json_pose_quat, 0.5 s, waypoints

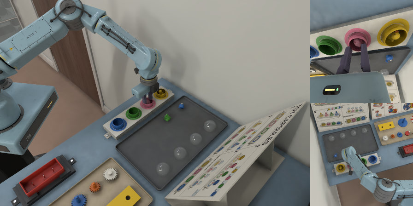R 622 193 56, 0 -1 -100, 59 81 0, 23. Base. Camera 755 -503 742, -11 69 -71, 99 15 -1
{"arm": {"position": [0.622, 0.193, 0.056], "rotation": [0.002, 0.310, 0.951, -0.003], "gripper": 0.023}, "base": [0.000, 0.000, 0.000]}

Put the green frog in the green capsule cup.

{"arm": {"position": [0.630, 0.188, 0.081]}}
